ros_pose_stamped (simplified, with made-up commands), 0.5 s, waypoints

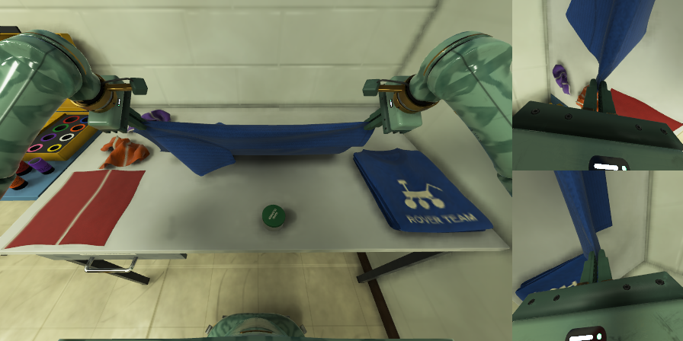R 575 -310 1036, 54 0 -84, 84 1 54, 4. L 575 314 1037, 54 1 -84, -84 -1 -54, 5. Base. Head 0 49. Camera 173 0 1302, 66 0 -75, 0 -100 0
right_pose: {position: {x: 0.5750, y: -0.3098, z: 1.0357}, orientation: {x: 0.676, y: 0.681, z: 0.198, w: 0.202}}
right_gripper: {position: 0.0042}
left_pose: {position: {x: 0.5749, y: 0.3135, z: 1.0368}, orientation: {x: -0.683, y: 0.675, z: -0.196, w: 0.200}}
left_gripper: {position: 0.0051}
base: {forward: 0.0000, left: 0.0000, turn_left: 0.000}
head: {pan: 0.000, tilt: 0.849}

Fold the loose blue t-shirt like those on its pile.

right_pose: {position: {x: 0.5664, y: -0.3102, z: 1.1095}, orientation: {x: 0.652, y: 0.656, z: 0.268, w: 0.269}}
right_gripper: {position: 0.0020}
left_pose: {position: {x: 0.5661, y: 0.3143, z: 1.1102}, orientation: {x: -0.659, y: 0.651, z: -0.266, w: 0.268}}
left_gripper: {position: 0.0035}
head: {pan: -0.002, tilt: 0.849}
